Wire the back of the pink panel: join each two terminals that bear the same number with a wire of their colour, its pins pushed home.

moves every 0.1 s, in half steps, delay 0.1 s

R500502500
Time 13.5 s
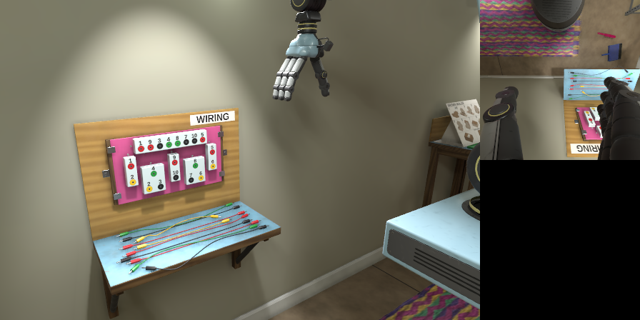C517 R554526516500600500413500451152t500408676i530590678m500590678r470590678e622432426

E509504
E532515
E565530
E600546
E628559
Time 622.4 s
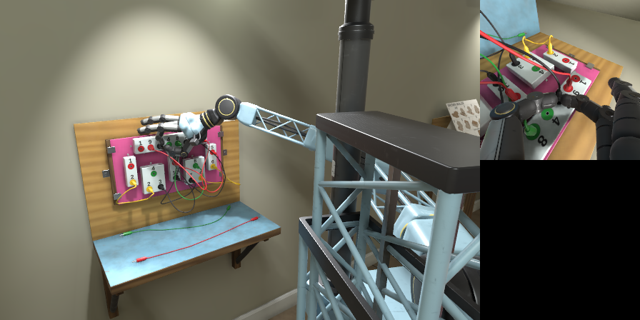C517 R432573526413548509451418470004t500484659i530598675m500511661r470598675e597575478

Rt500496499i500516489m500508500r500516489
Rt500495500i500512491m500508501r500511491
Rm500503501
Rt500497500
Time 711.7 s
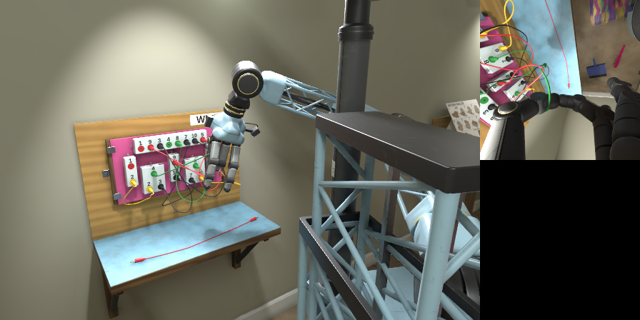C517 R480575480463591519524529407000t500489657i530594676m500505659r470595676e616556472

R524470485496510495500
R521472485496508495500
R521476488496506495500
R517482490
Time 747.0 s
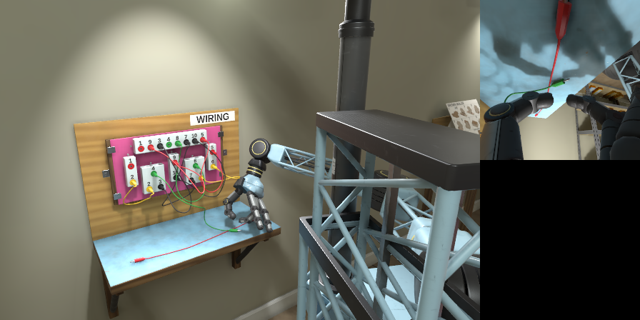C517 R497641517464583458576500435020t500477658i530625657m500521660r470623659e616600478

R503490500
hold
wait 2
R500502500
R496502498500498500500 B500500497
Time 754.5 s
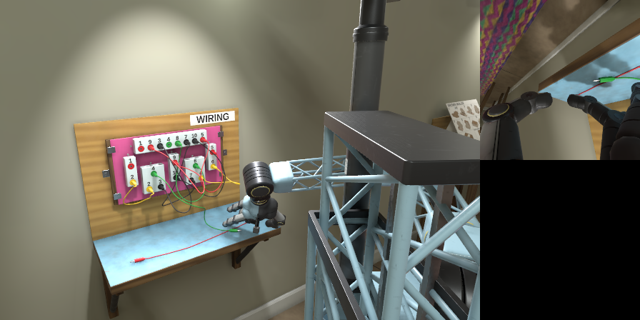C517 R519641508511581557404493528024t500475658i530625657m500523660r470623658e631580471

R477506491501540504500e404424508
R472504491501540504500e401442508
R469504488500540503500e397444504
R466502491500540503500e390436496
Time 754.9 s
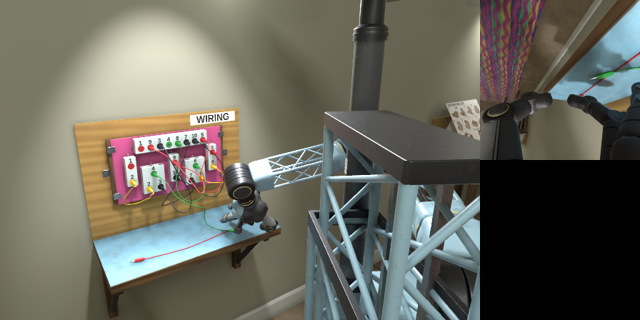C517 R515642506524581553416490553024t500475658i530625657m500523660r470623658e616564472

R462502490501538504500e394450495
R473502493501530504500e419468495
R487502496e452492500
Re476500501
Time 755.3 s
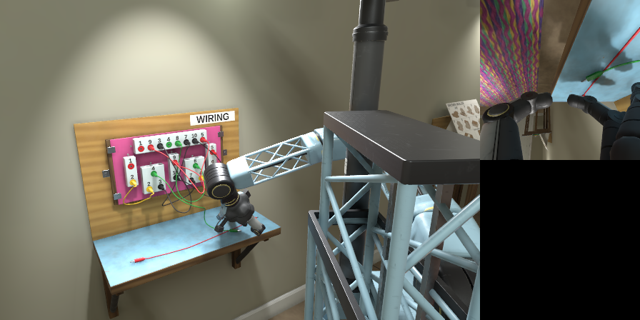C517 R508642504535581547432488572024t500475658i530625657m500523660r470623658e598554471

hold
hold
R493502496500510500500e460490497
R477504494500524503500e427478491
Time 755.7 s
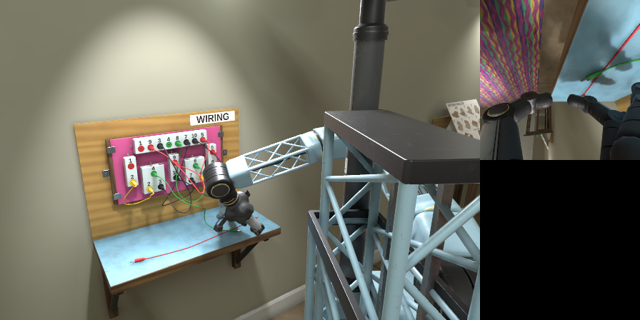C517 R508642504535581547432488572024t500475658i530625657m500523660r470623658e598553471

R460504491501536504500
R459502493501538504500e408500495
R465504493503534503500e414496492
R469502494503528503500e425492490
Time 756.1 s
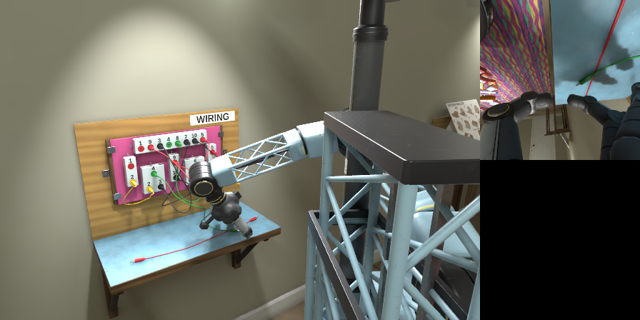C517 R501642503544582538451486586024t500475658i530625657m500523660r470623658e585551469

R477502494501522501500
R487502498500514503500
R496502499
R500500500500502500500
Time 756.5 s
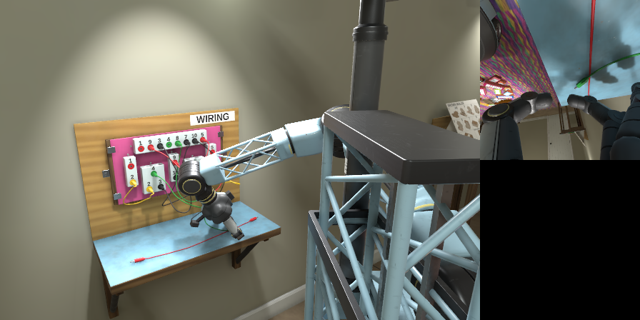C517 R497643502547582532464484592024t500475658i530625657m500523660r470623658e576549468

hold
R501502499500500500500
Rt500501500m500499500
R501502504500502500500t500502499i500500501m500498499r500501499
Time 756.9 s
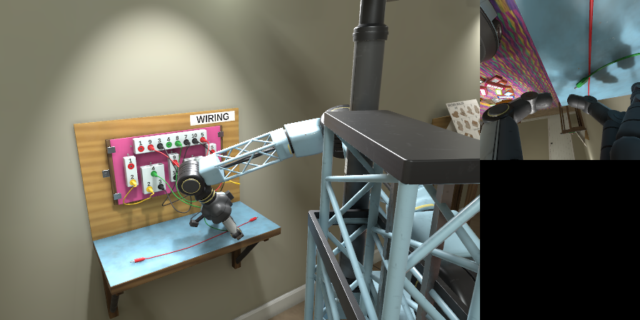C517 R497643502548582532464485592024t500475658i530625657m500523660r470623658e575550468

R500504514500508500500t500504499i500496503m500495498r500499500
R497508528500516500500t500501500i500499501m500498499r500502498
R495510544500522500500t500503499i500498502m500496498r500501499
R494514551501524501500t500499501i500503497m500502501r500503497e456544507
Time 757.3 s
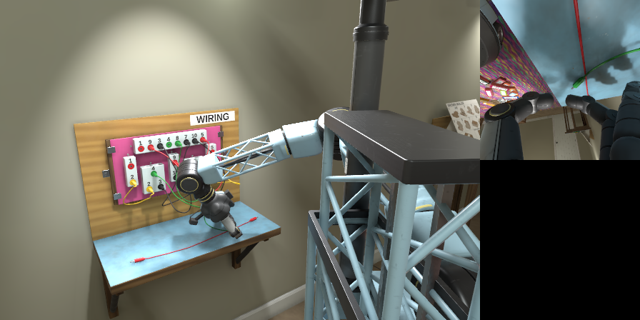C517 R496644506550582528472485595019t500477657i530620661m500520659r470620661e573551468

R495516552501524501500i500505496m500502501r500505496e460552508
R498520544500516500500e469560511
R497520531500508500500e474550508
R500522514e482540507
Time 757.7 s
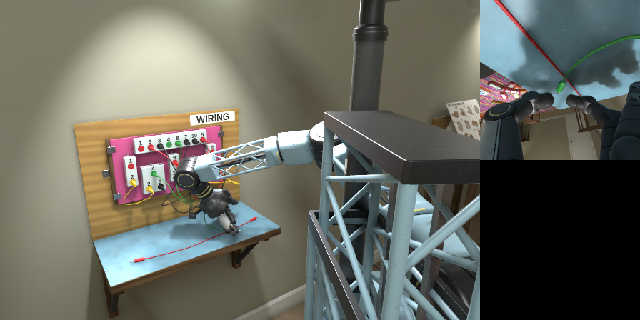C517 R495647515554582520485485598020t500477658i530624658m500521660r470622659e568560470

R503522506e483526503
R501518501e484522501
R501512499e487528504
R501506499
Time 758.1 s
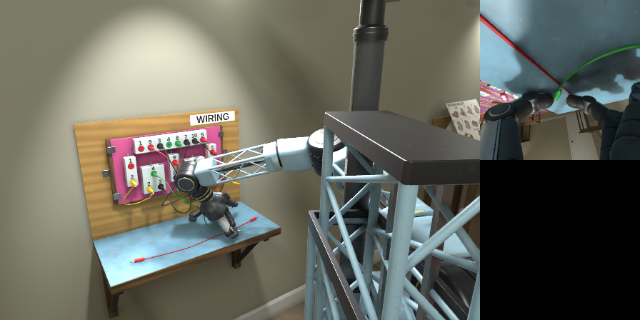C517 R495650517554582520486485598021t500477658i530625657m500521660r470623659e568565471

hold
R501504499
hold
Rt500500501
R500504500t500504500m500497500
R499504499t500505500m500496500
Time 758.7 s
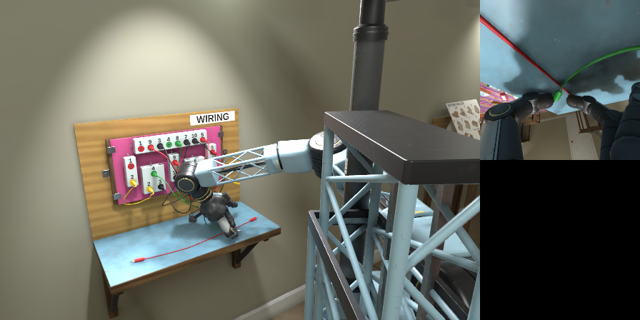C517 R495651517554582520486485598020t500477658i530625657m500521660r470623659e568567472

R497504500m500496500
Rt500503501m500496501
Rt500503501m500496501
Rm500495500
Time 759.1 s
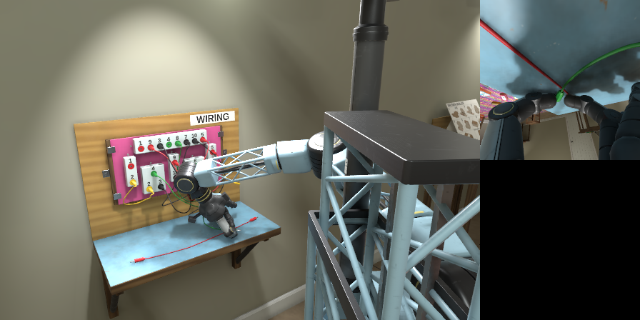C517 R494651517554582521486485598010t500482657i530625657m500516660r470623659e568568472

R503500500t500503500m500494499
R503496500t500504500m500494500
R504488496t500499500m500499500
R506480492t500505496i500496503m500491494r500499500
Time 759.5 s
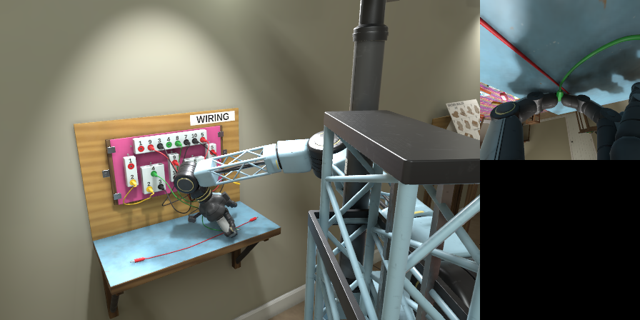C517 R494650517554582521486485598004t500484659i530625657m500512661r470623659e568567472

R511472480t500510492i500493506m500482487r500496503e492462489
R517470466t500515490i500493506m500477483r500493506e493438482
R522470451i500492506r500493505e497426477
R527476442t500516490i500492506m500475483r500495504e504440482
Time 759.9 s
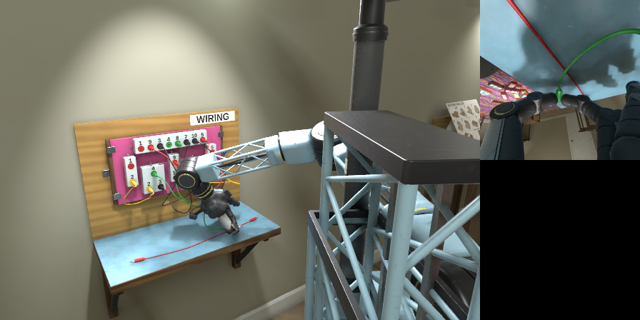C517 R497645512554582521485484598004t500484658i530618662m500512660r470615665e569559470

R526482449i500492506r500495503e509464489
R521488462t500517489i500492505m500476484r500494504e506484494
R511494477i500492505e496498499
R507498490i500492505r500494503
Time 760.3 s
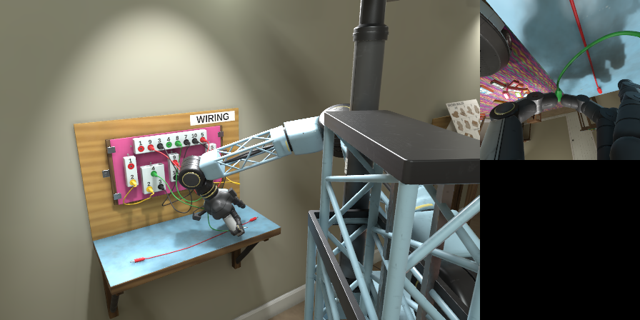C517 R501641503553582521485484598004t500484659i530608669m500511660r470608670e574549467

Ri500492505
Ri500493504r500496502
Ri500496502r500494503
hold
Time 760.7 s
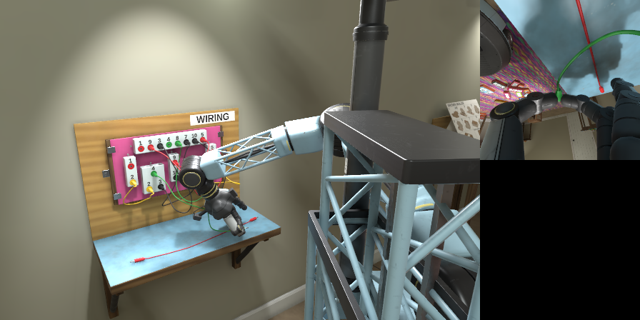C517 R501641502554582521486485598004t500484659i530600675m500511660r470602673e575548468

Ri500498500
R501500499i500498501r500496501
R501498496500496500500i500497501r500497501
R504496493500490500500
R507492487500482500500
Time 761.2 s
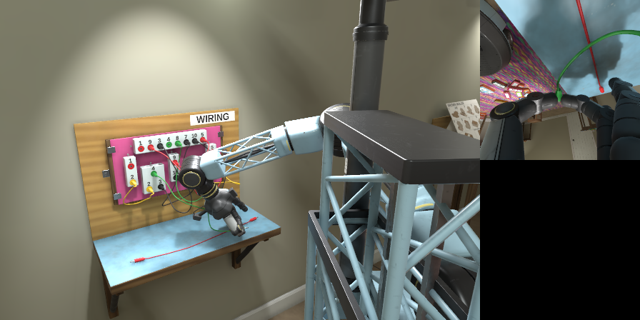C517 R501641502553582521485485598004t500484659i530597676m500511660r470595676e575548467

R510488482500476500500
R509484475500470500500e513480493
R510480473499466501500e517478492
R513476470497462500500e523472489
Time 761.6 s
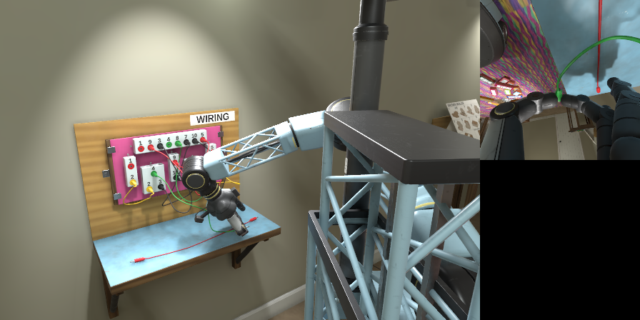C517 R502638499550582529469485594004t500484659i530595676m500511660r470595676e579544466

R514468472497462500500e528466486
R514454472499462501500e534460483
R517440475499464504500e543454478
R519422476499464504500e553446471
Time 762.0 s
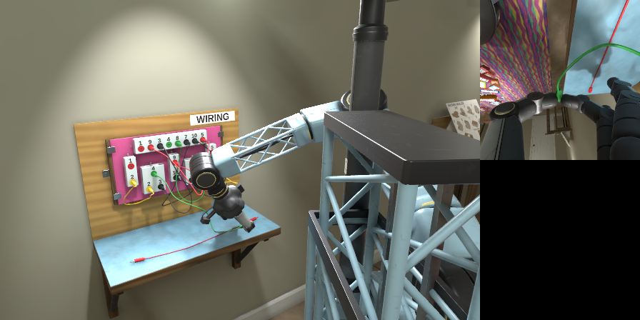C517 R504632493540582541445486583004t500484659i530595676m500511660r470595676e588536463

R517408477499464504500e557446466
R513398479499466507500e558448462
R504394482497468508500e554454464
R494392486496470510500e544464468
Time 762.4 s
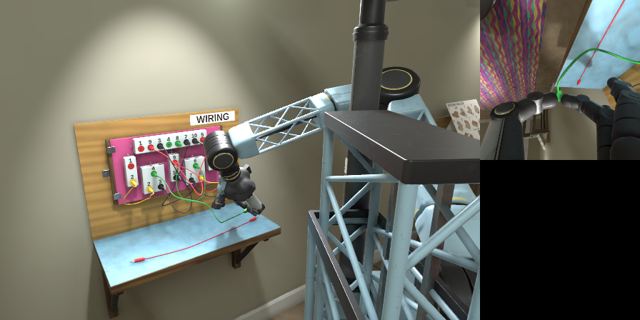C517 R506614489525584549427484566004t500484659i530595676m500511660r470595676e603524455

R482394490497472511500e533474476
R472396494497474511500e520484483
R465400498496476513500e509492492
R459404501497474514500e501498499
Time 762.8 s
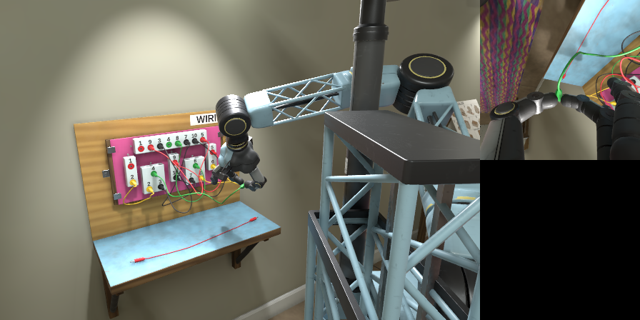C517 R503592486508586550416479550004t500484659i530595676m500511660r470595676e614518449

R456414504497474514500e497506506
R453426510498472516500e493516516
R449440514497470517500e490526524
R446452519498466518500e490536530
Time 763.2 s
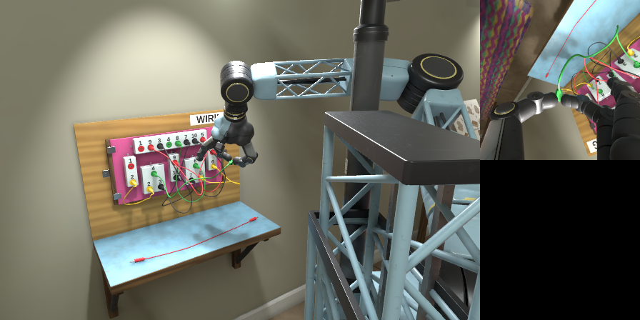C517 R493573487491587548410472534004t500484659i530595676m500511660r470595676e618519449

R443462522498466518500e486544534
R443466525498466518500e481550538
R445468524498466521500e480552539
R446472525500466523500e480556539
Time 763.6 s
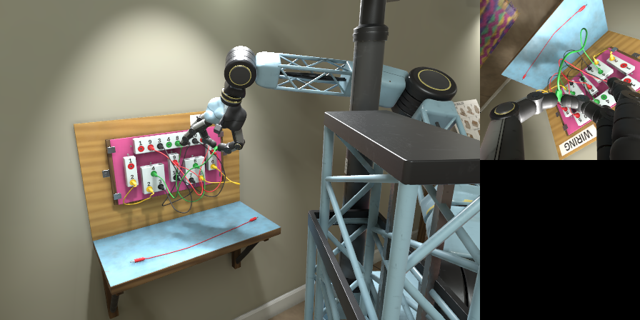C517 R481564491469585542409461513004t500484659i530595676m500511660r470595676e618527455

R450476527498470524500t500517488m500477485r500499500e480562539
R455484525497474528500e483570539
R460492525497478531500e490576538
R469498528496482535500e500584537
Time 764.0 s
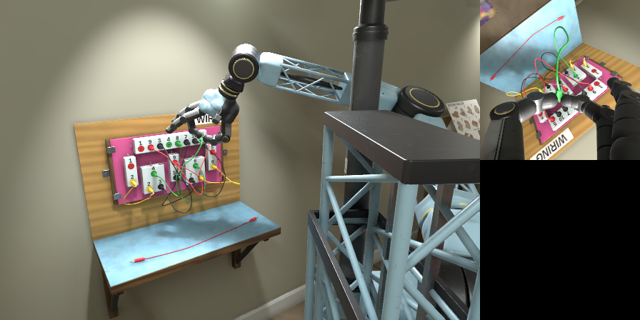C517 R469559496448579532416447495004t500484659i530595676m500511660r470594676e618539462

R472504528494486537500e503592537
R477508528493488538500
R477510528493488538500
R477510528494488540500
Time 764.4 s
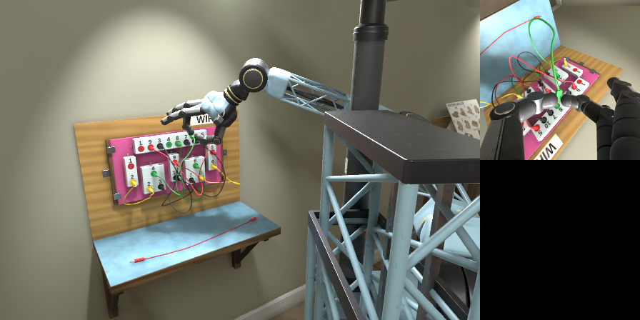C517 R462558502428565522432428489004t500484659i530595676m500511660r470594676e620557469

R477512528494488540500e484614527
R476512527494488540500e479622524
R474512528493488538500e469618520
R474514528493490535500e462610515
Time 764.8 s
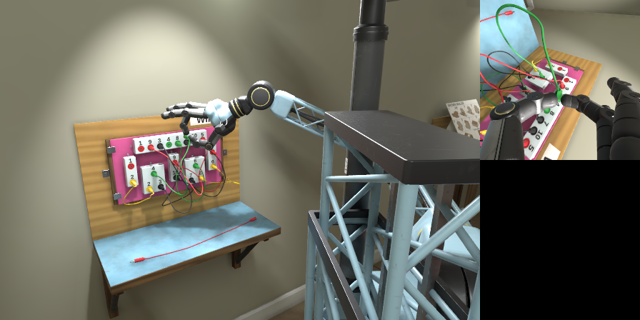C517 R456560507411545512454412488004t500484659i530595676m500511660r470594676e621580473

R477522528494492528500
R477528528496494524500
R480532528497496517500
R481536527499496510500
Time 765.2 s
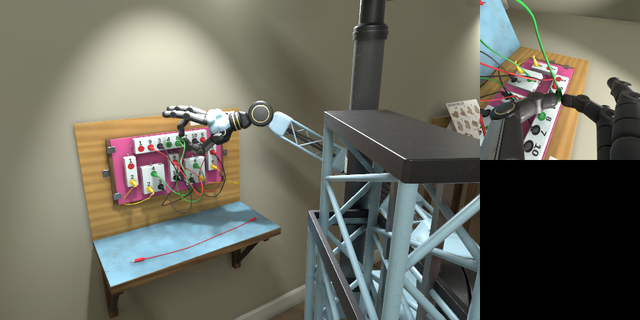C517 R451563513404526505474404489004t500484659i530595676m500511660r470594676e616600475

R484534524e463534503
R490532521
R491528517
R496516510
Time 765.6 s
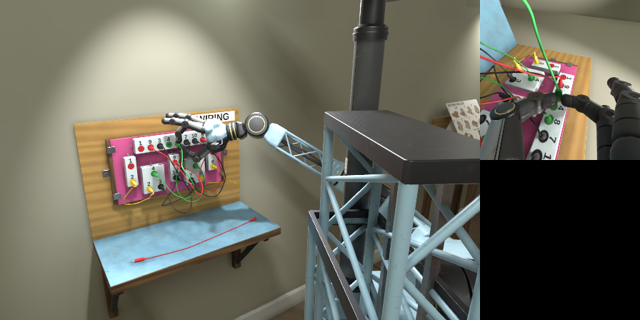C517 R447570519402522503478403489004t500484659i530595676m500511660r470594676e611609475

R499510504
hold
hold
hold
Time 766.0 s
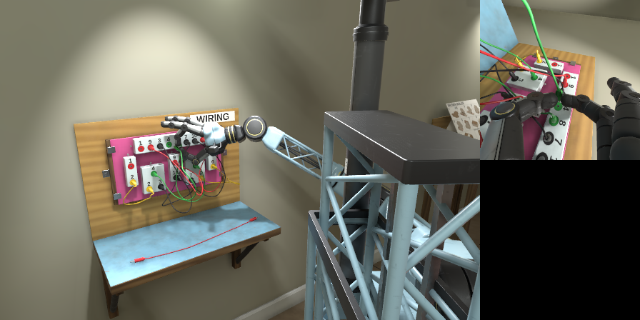C517 R446572520402522503478403489004t500484659i530595676m500511660r470594676e610610475

hold
R499502507
R493502516501498501500
R490502524501496501500
R490502527501494501500e453506504
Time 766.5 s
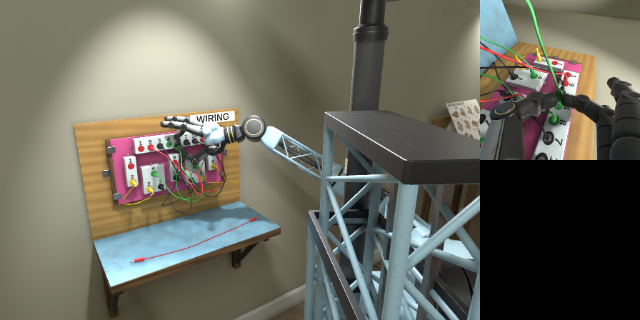C517 R445573522402522503478403489004t500484659i530595676m500511660r470594676e609610476

R490502524e453506504
R490506521501498501500t500517489m500475483
R491502514
R491500511
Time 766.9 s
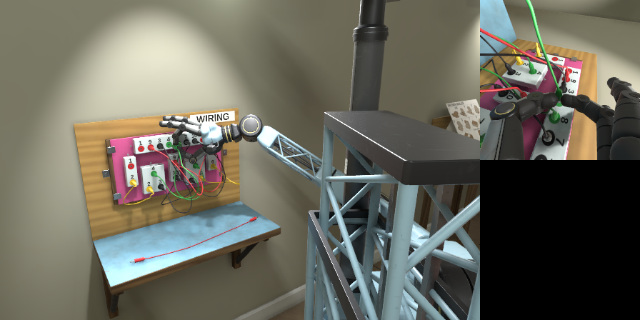C517 R443573527402521500479403487004t500484659i530595676m500511660r470594676e603611476

R494500506500500500500
hold
hold
hold
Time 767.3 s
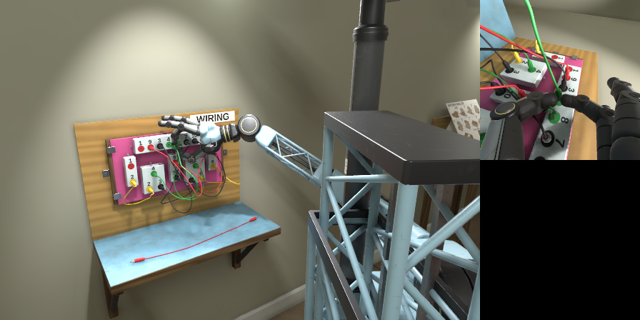C517 R442573528402521500479403487004t500484659i530595676m500511660r470594676e601611476

hold
R500502500
R497502503
R494502503
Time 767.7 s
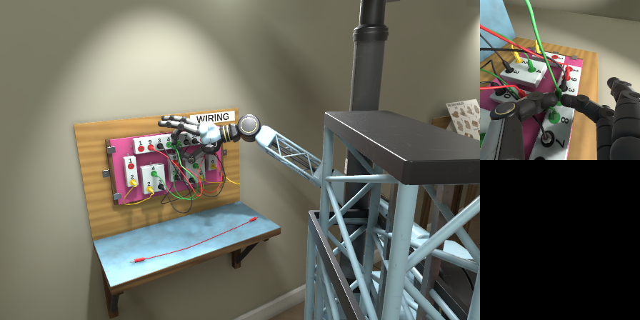C517 R441573528402521500479403487004t500484659i530595676m500511660r470594676e601611476

R494500503
R496500504
R497502506
R497502506
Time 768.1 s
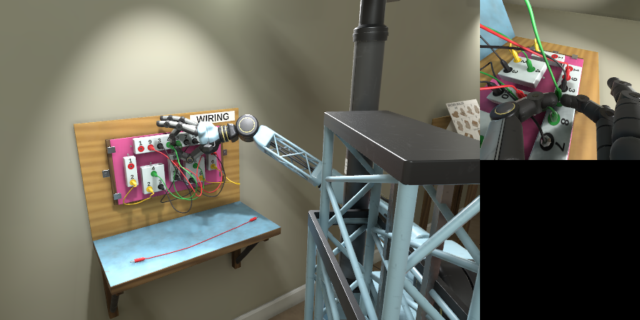C517 R440573529402521500479403487004t500484659i530595676m500511660r470594676e599610476

hold
R500500506
R499500507
hold
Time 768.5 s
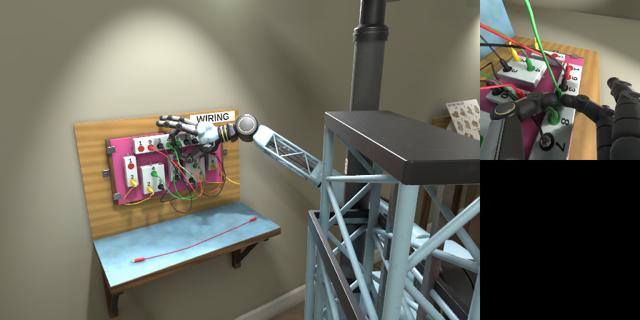C517 R440573529402521500479403487004t500484659i530595676m500511660r470594676e599610476

R499502507
R499502507
R497502508
R497502508
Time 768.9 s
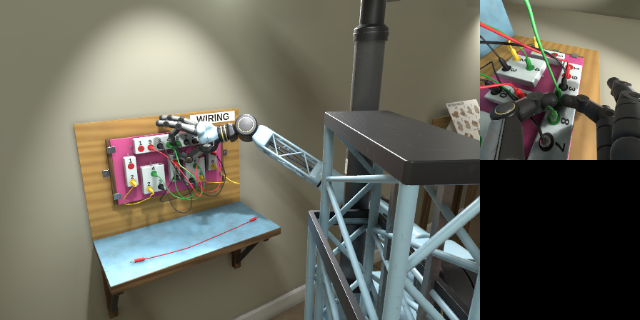C517 R439573530402521500479403487004t500484659i530595676m500511660r470594676e598610476

R499502510
R499502507500498500500
hold
hold
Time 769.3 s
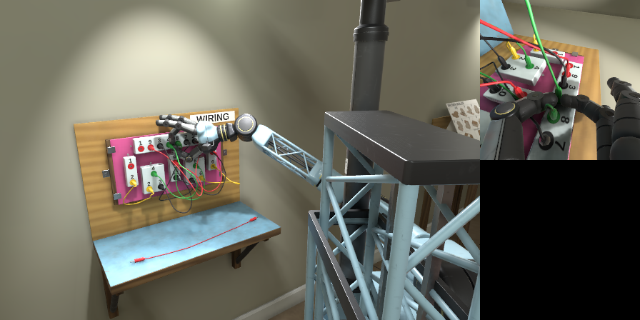C517 R439573531402521500480403488004t500484660i530595676m500511660r470594676e597610476

hold
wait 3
Rt500518488m500475484
Rt500515490i500503498m500479486r500504499
Rt500506495i500515492m500492494r500513493
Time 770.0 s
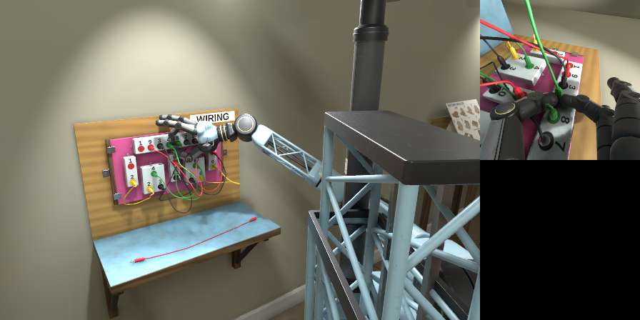C517 R439573531402521500480403488004t500484660i530595676m500511660r470594676e597610476

Rt500496499i500517490m500506499r500524486
Rt500493498i500522486m500510500r500521487
Rt500492499i500518487m500512501r500515489
Rt500493500m500507502r500509492
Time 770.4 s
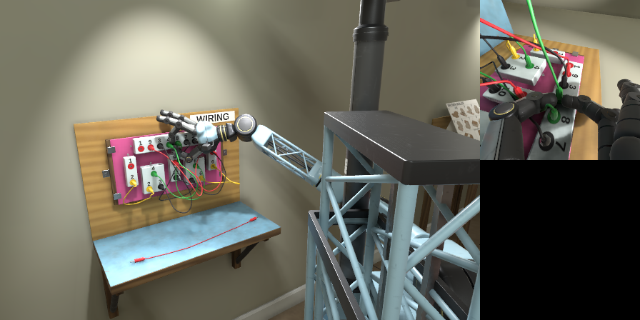C517 R439573531402521500480403488009t500482658i530612666m500515659r470615665e597610477

Rt500495500m500502501
Rt500496500
R504502499
R507500496
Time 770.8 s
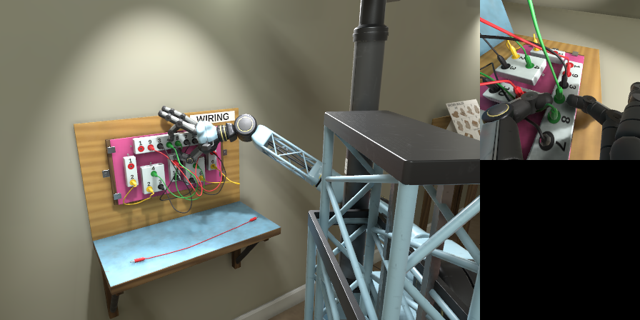C517 R439573531402521500480403488023t500475657i530624657m500521660r470624657e597610477

R517500492t500500501
R528502489e507508499
R544504485501500499500t500503500e521508499
R552506476503500494500e537500497
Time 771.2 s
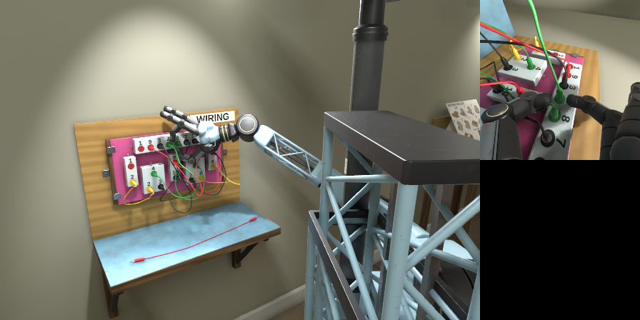C517 R441573530402521500479403487024t500474658i530624657m500521660r470624657e600611476

R560504466506500489500t500503500e548484498
R562504461509498486500
R557504458513498479500
R551504455517498472500
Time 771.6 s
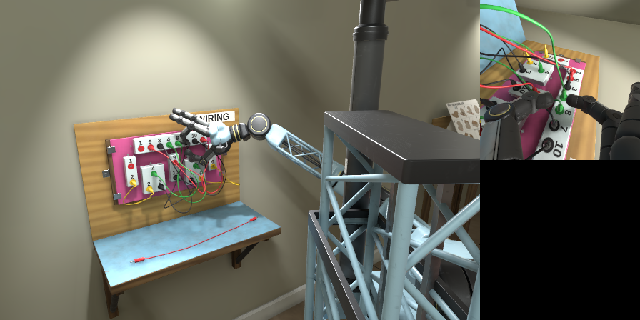C517 R452574524404527501474405484021t500477658i530624657m500521660r470624657e612610475

R541500451519498468500e528416500
R537502452519500465500e518412499
R531506452519500465500
R530506454521498465500
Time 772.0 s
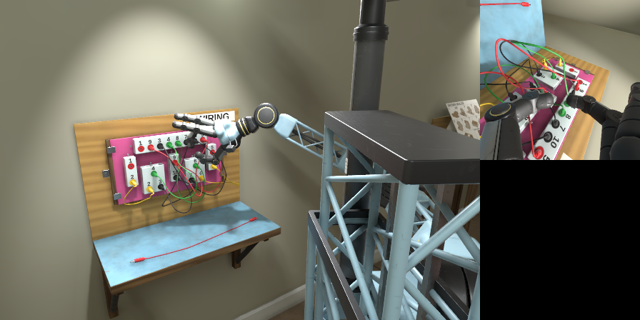C517 R461576515411545505455415472020t500477658i530624657m500521660r470624657e622596474

R527512454521498465500
R522516456519500465500e486414494
R520522455519500465500
R514528458519500465500
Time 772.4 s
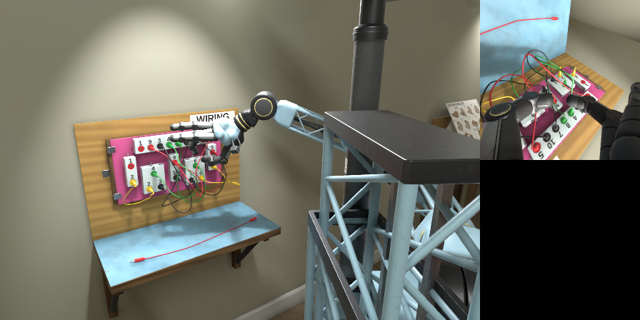C517 R467578506424564513437433461020t500477658i530624657m500521660r470624657e626578472

R513532459521500465500
R510534459521500465500e458422491
R509538460521498465500
R507544462519500465500
